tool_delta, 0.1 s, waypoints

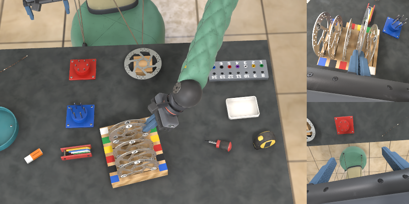R -389 1308 1057, 0 100 0, -98 0 -18, 110. L -66 1446 690, -62 77 -17, -24 2 97, 2. Camera 2391, -3 88 48, 100 3 0

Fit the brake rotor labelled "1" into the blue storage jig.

R500500500500500500500 L572503422500500500498
